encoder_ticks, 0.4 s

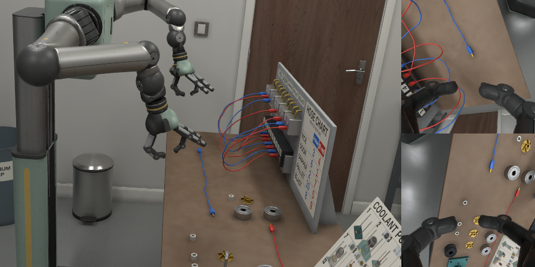R joints 120 99 -120 137 -75 -10 107, 375 -392 239, 30 11 -95, 88 34 32, 26, tips 0 -23 129, 23 102 129, 0 20 130, -23 98 133. L joints 102 69 -108 136 -68 -13 124, 428 248 238, 28 -14 -95, -82 48 -31, 26, tips 0 23 129, 23 -103 129, 0 -21 131, -23 -102 129. Torso joints 885. Base. Camera 374 -1782 818, 6 94 -34, 100 -3 9
3415,3173,678,3609,1190,1937,3261,26,0,-23,129,23,102,129,0,20,130,-23,98,133,3205,2832,821,3599,1276,1896,3463,26,0,23,129,23,-103,129,0,-21,131,-23,-102,129,885,0,0,2048

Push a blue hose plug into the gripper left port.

3415,3184,680,3606,1187,1938,3249,25,0,-22,129,23,102,130,0,20,130,-23,104,129,3207,2827,823,3606,1272,1894,3475,26,0,23,129,23,-103,129,0,-21,131,-23,-102,130,885,0,0,2048
